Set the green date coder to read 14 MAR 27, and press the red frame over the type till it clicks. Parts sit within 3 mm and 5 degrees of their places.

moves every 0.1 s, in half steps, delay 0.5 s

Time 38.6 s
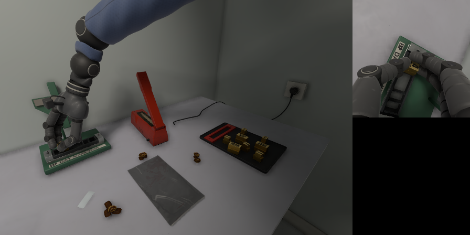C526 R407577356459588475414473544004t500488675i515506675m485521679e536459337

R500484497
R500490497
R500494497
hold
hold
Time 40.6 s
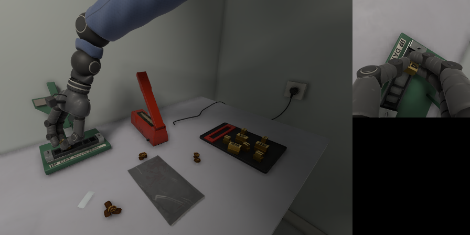C526 R409576357460589477413471540004t500486676i515506675m485519678e537457339

R501506499
R501500499
R500492500
R500484500
R500480497
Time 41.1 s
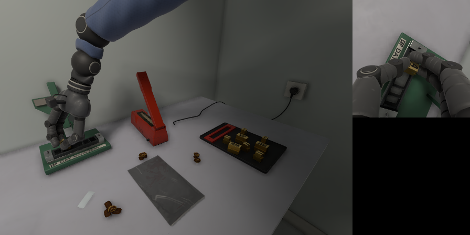C526 R409576357460589477413471540004t500487675i515506675m485520678e536458339

R502480496
R502486496
hold
hold
hold
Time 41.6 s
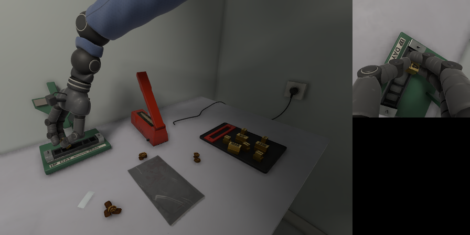C526 R409574358461589477413472540004t500488675i515506675m485522679e537457340

R500498494503502503500
R502500493504506504500t500510496m500483494
R505504493505506506500
R505506493504506507500
R502510496
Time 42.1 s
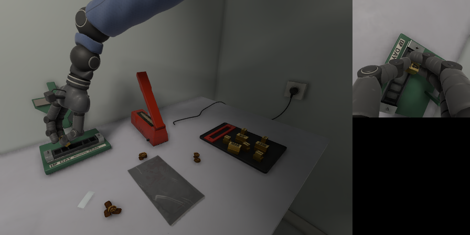C526 R409572358461589477413472540003t500488675i515506675m485522679e538456341

R499512496501502501500
R499512496
R500512497
R501510499
R503510500
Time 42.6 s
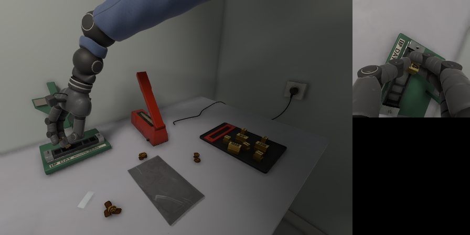C526 R410574357456588481416467543004t500488675i515506675m485522679e545460342

hold
R501510499t500508497m500481494
hold
hold
R501504499
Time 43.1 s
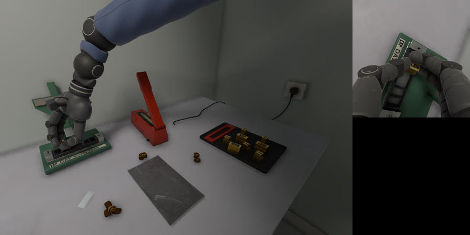C526 R409576357455588482416466543003t500489675i515506675m485522679e545461341

R501498499500500500500
R501492499498500504500
R500488497495500507500
R497488497490500509500
R497490497487498512500
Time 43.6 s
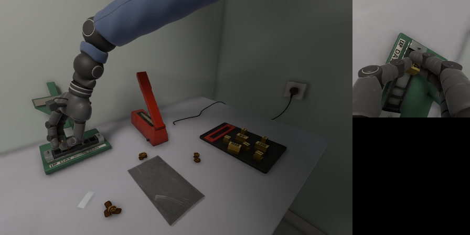C526 R409577357455588482416466543002t500490674i515506675m485523680e544462341

R500494497484498515500e500508494
R500496497484500515500
R499496499487500512500
R499498496491500508500
R497496497496500504500
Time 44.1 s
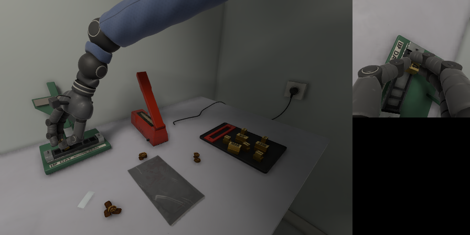C526 R409575357451584477418465545003t500488675i515506675m485522680e547463341

R500498497
R500496497
hold
hold
hold
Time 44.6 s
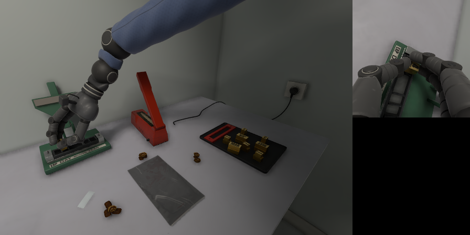C526 R408574356443576468421462549003t500488676i515506675m485522680e549465340

R500498497499500499500
R500500500494500497500
R500502500494500497500
R500504500497500497500
R501506499t500508497m500481493
R500506497
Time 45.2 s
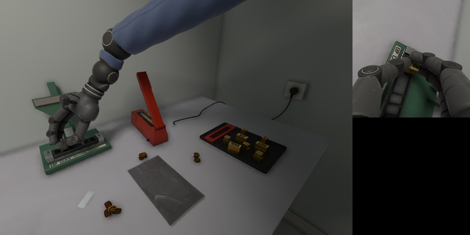C526 R408574356443575467421462549003t500488676i515506675m485522680e549465340

R503508500
R503506500
R503504500
R503504500
R501504499
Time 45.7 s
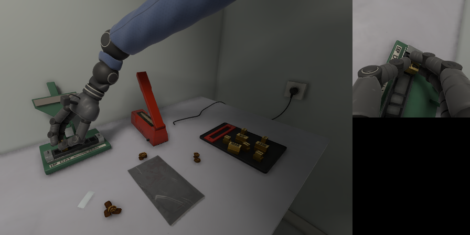C526 R408576357445576465421465550004t500488676i515506675m485521679e545464339

R501504499
R501504499
hold
hold
R503502500
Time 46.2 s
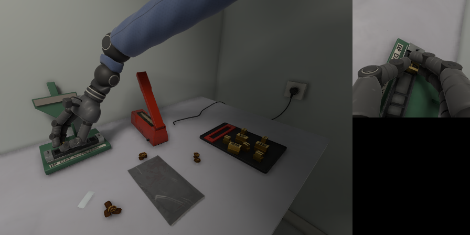C526 R409578357445575465421465550004t500487676i515506675m485521679e544465338

R503500500499502499500
hold
hold
R501502499
R501504499
hold
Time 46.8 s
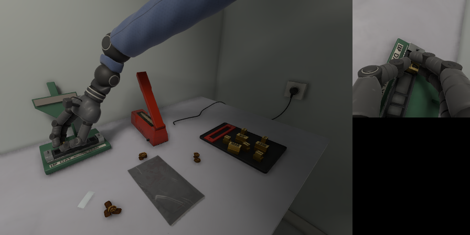C526 R409578357445575464421465550003t500488676i515506675m485521679e543465338

hold
R501502499t500504499m500490497
R501500499t500499500m500499500
R504492499t500498500i500502500m500501500
R507482496t500497500i500503500m500502499
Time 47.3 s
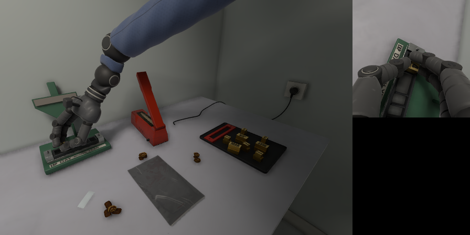C526 R409578357445575464421466551003t500488676i515506675m485521680e543465338

R522466491504502499500t500497500i500505500m500503499
R539456486506506497500t500501500i500501500m500500499
R564456485512510495500t500491500i500511501m500506499e616526530
R580462484519514494500t500491500i500512502m500503499e628542516
R593472486526518493500t500491501i500513503m500501500e639550504
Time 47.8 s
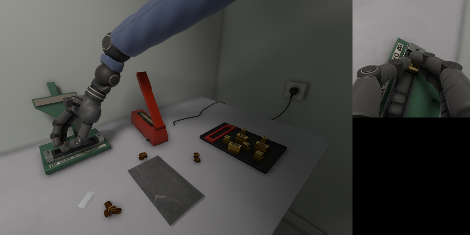C526 R409577358445575464421466551007t500486676i515507675m485523680e543465338

R595478489533522492500t500495501m500498500
R600484491539526489500i500505502
R604486493543528491500
R611492494544528492500t500499500
R613494497543528491500e595504495
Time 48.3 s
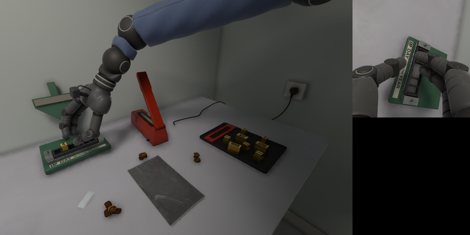C526 R424568355446581478424463554023t500478676i515518676m485527678e570470345

R616496503534528490500e587498494
R617496507522524494500e589494495
R623500510510520496500e598490492
R624500515503520497500e602486491
R622500516499518499500e600482488
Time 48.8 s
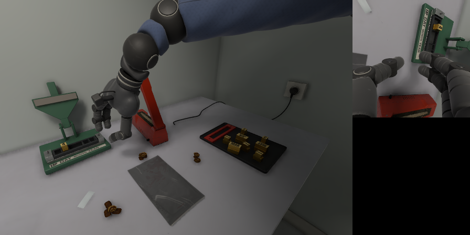C526 R452564355452585522434449555028t500474677i515524678m485525679e602476345

R621502517497518497500e597478488
R619502522493518493500e581470494
R616504524485518487500e552464504
R612502528474518480500e528464513
R613504533467518476500e512464519
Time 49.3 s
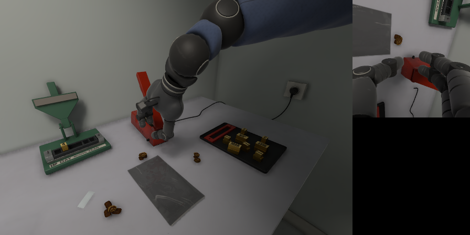C526 R485563359462583542443444560028t500474677i515524678m485525679e627474343

R613506533463518474500e505466520
R613510538460518474500e502466520
R608512539460518477500e502466517
R603518539464516481500e505454523
R587522537474514486500e506460519
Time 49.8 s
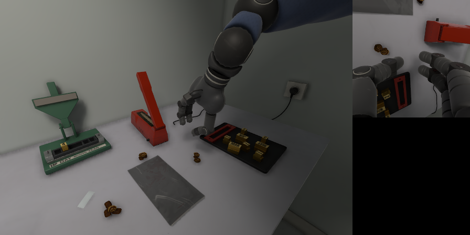C526 R516564365477591535449458575029t500474677i515524678m485525679e646466343

R566528535483510491500
R543530523490506495500
R521526511494504497500
R507516502
R499506499
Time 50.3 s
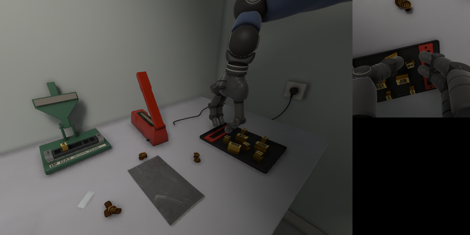C526 R545569375497600506457493590029t500474677i515524678m485525679e650456347

R499500499
hold
hold
R499504499
R497514497501502501500
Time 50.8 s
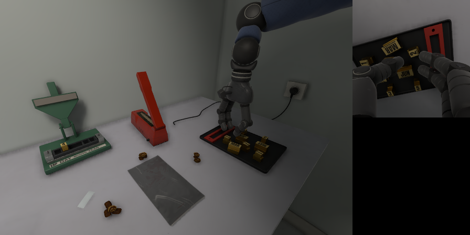C526 R553576379500600499461501592029t500474677i515524678m485525679e650455347

R497526497501504501500
R497532497
R496526498
R499516499
hold
hold
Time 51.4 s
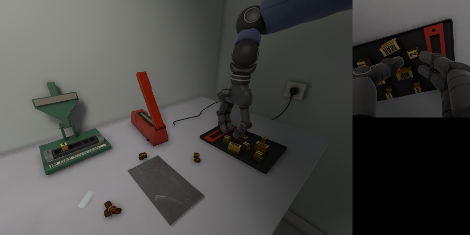C526 R553578379500600500462500593029t500474677i515524678m485525679e650456347

hold
hold
Rt500505500i500495500m500495500
Rt500506500m500494500
Ri500494500m500494500
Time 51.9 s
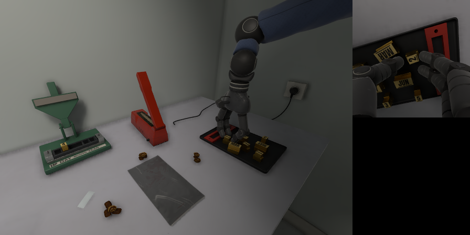C526 R553584380500600500463500593029t500474677i515524678m485525679e649459346

Rt500506500i500499500m500494500
Rt500502499i500498499m500498499
Rt500505498i500496498m500496498
Rt500508496i500492497m500494497
Rt500505497i500494498m500496498
Rt500504499m500498500
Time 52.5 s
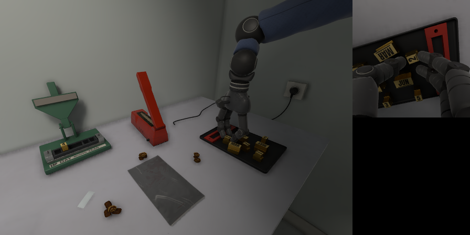C526 R553584380500600500463500593019t500479677i515521679m485520679e649459346

R497486497
R497474497501496499500i500494498
R497454497504490499500t500504499m500499500
R494436497507482502500t500505498i500493498m500498499e517468509
R485416495511470503500t500506498i500492498m500497499e524458511
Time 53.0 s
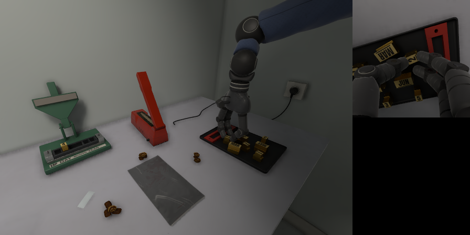C526 R553584380500600500463500593010t500484675i515519678m485514676e649459346

R475402493520456504500t500507497i500490497e526456511
R461398490530446503500t500508497i500489497m500497499e522460510
R445398487535440503500t500509496i500488496m500496498
R430406488540436502500t500510496
R419418487543436499500t500510496i500487495m500497499
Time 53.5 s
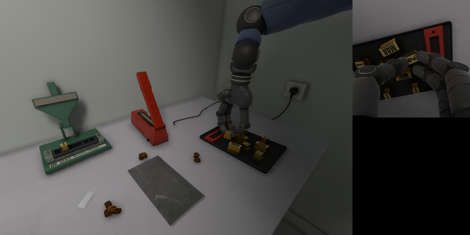C526 R552576379499600503456497590010t500484676i515519678m485513677e651455347

R407428487544438498500
R399438486543438496500i500486495e480496510
R393446486537440493500e467496517
R387450489530440489500e451494523
R383458487524438481500e429494529
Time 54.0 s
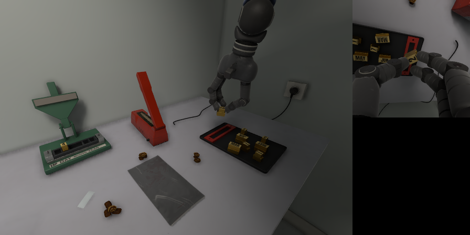C526 R541551378489596527420476555007t500485675i515519678m485508675e656445349

R380460490521438478500e415486531
R377466490520438477500e408482532
R376468488520438477500e401478530
R376474488514438474500e389474530
R377476490509440471500e374464528
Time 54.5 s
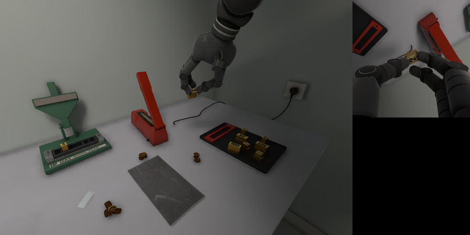C526 R514535376473584547404472494006t500485675i515519678m485507674e646444354

R383480493500442465500
R388482493492446461500
R396484492486448461500
R404486492485450462500
R411488494483454464500
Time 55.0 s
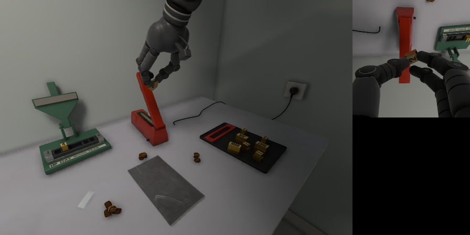C526 R481527374465583543420497440006t500485675i515519678m485507674e618439363

R417492494483458469500e344440477
R422494495483460472500e349434467
R427494496486462475500e349452453
R430496494487464480500e356476442
R432500494488466484500e365486434
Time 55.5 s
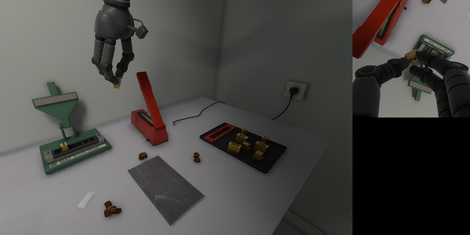C526 R453525373478595521462511408006t500485675i515519678m485507674e579428366

R435502494491468487500e365488425
R435506494492472491500e368484417
R442512493495478494500e374490409
R461514495499486496500e406502426
R478514496500492497500e438510443
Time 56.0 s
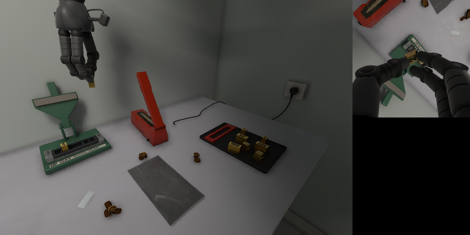C526 R433524371497600501499501400006t500485675i515519678m485507674e540415356

Re466512466
Rt500509497i500485494
hold
R502500496501500501500
hold
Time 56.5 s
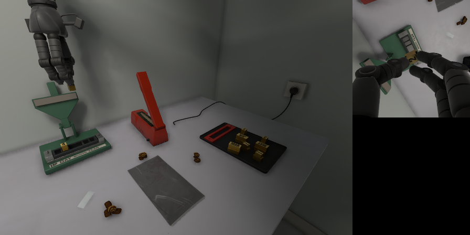C526 R418527370507600493522492403005t500485675i515519678m485507674e510411337

R502498496
hold
R502504496e482514484
R502514496e482526484
R503528494e484540485
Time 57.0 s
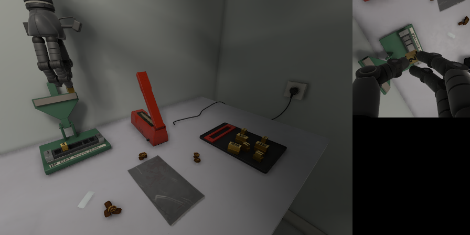C526 R417529371507600494523492403006t500485676i515519678m485507674e508412335

R502540496e482546484
R502544496e481550482
R502534496e484546485
R503526497e486538488
R503526497e485536487
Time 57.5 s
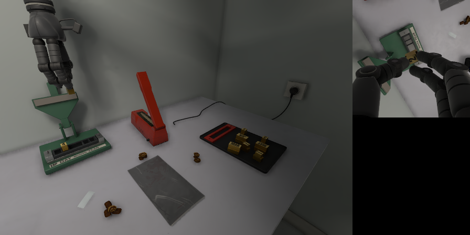C526 R416530371506600494523493403006t500485676i515519678m485507674e508413335

R502528496e484538485
R502530496e484542485
R502530496e485542487
R502530496e485542487
R502532496e485542487
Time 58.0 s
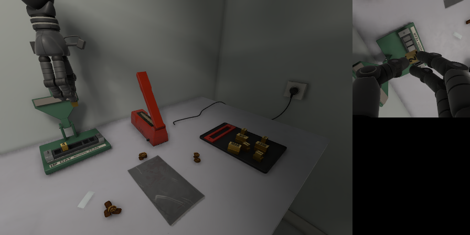C526 R417541371506600494523493403006t500485676i515519678m485507674e507423334

R502532496e485544487
R502534496e485546487
R503536497e485546487
R503532497e485544487
R502530496e485542487
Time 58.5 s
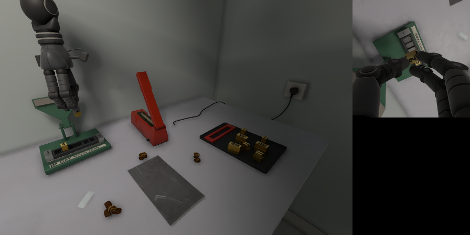C526 R416549371506600494523493403006t500485676i515519678m485507674e507432334

R502528496e485540487
R503530494e486542488
R502528496e485538487
R502526496e485536487
R500516497i500484494m500499500e488530489
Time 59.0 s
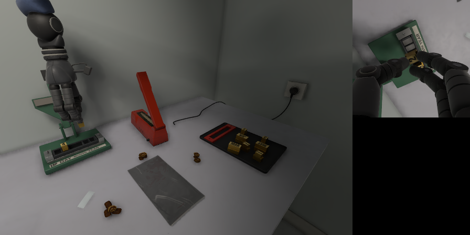C526 R417559371506600494523493403006t500485676i515519678m485507674e507442334

R503506497e489524494
Re488514492
hold
hold
hold
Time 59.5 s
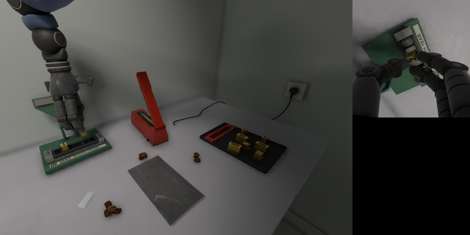C526 R416568370506600494523493403006t500485676i515519678m485507674e507450334

R502502496
R503506494e488504489
R503514494503500500500e492504491
R503516494e495506491
R503518494501500501500e495512491
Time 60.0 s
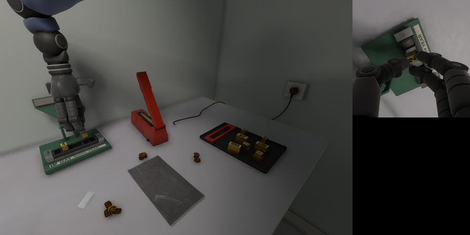C526 R417569371506600494523493403005t500485676i515519678m485506674e508452335

R503514494501500501500
R503514497
R503512497
R500512497
R502510496
